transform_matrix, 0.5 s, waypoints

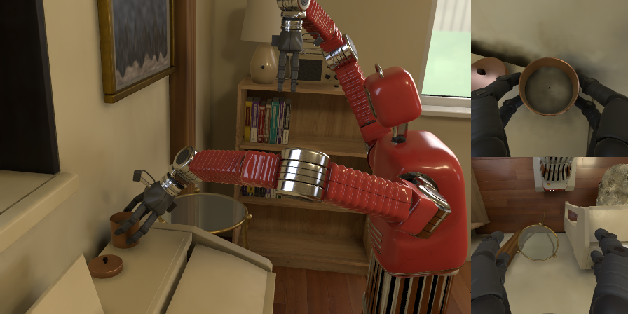R 417 -70 1224, 0 0 -100, 0 100 0, 126, tips 18 -74 147, 18 74 147, -18 74 147, -18 -74 147. L 793 266 889, 68 18 -71, 26 -97 0, 71, tips 18 44 147, 18 -44 146, -18 -44 146, -18 44 146. Camera 400 1224 1432, 12 -94 -33, -99 -14 3
right matrix: -1.000 0.000 -0.002 0.417 0.000 1.000 0.000 -0.070 0.002 0.000 -1.000 1.224; gripper: 0.126; thumb: 0.018 -0.074 0.147; index: 0.018 0.074 0.147; middle: -0.018 0.074 0.147; ring: -0.018 -0.074 0.147
left matrix: 0.685 0.258 0.682 0.793 0.182 -0.966 0.183 0.266 0.706 -0.002 -0.708 0.889; gripper: 0.071; thumb: 0.018 0.044 0.147; index: 0.018 -0.044 0.146; middle: -0.018 -0.044 0.146; ring: -0.018 0.044 0.146

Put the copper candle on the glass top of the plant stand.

left matrix: 0.684 0.258 0.682 0.793 0.182 -0.966 0.183 0.266 0.706 -0.001 -0.708 0.889; gripper: 0.050; thumb: 0.018 0.033 0.146; index: 0.018 -0.030 0.146; middle: -0.018 -0.029 0.146; ring: -0.018 0.029 0.146
